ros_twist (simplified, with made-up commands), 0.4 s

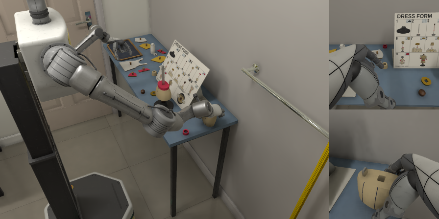R 765 -137 869, 6 53 -85, 99 -11 0, 93, tips 10 -4 133, 24 103 137, 6 107 135, -12 107 131. L 483 460 1004, 15 -51 -84, -95 -31 2, 53, tips 11 -3 134, 17 -98 135, 7 -47 80, -11 -43 71. Base. Camera 45 -1137 1916, 31 70 -64, 91 -42 -1

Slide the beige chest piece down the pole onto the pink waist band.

right_twist: {linear: {x: 0.001, y: 0.008, z: -0.011}, angular: {x: 0.00, y: 0.00, z: 0.00}}
right_gripper: {position: 0.095}
right_thumb: {thumb_x: -0.001, thumb_y: 0.000, thumb_z: 0.002}
right_index: {index_x: 0.002, index_y: -0.001, index_z: -0.002}
right_middle: {middle_x: 0.000, middle_y: 0.000, middle_z: 0.000}
right_ring: {ring_x: 0.000, ring_y: 0.000, ring_z: 0.000}
left_twist: {linear: {x: 0.000, y: 0.000, z: 0.000}, angular: {x: 0.00, y: 0.00, z: 0.00}}
left_gripper: {position: 0.053}
left_thumb: {thumb_x: 0.000, thumb_y: 0.000, thumb_z: 0.000}
left_index: {index_x: 0.000, index_y: 0.000, index_z: 0.000}
left_middle: {middle_x: 0.000, middle_y: 0.000, middle_z: 0.000}
left_ring: {ring_x: 0.000, ring_y: 0.000, ring_z: 0.000}
cmd_vel: {linear: {x: 0.000, y: 0.000}, angular: {z: 0.000}}
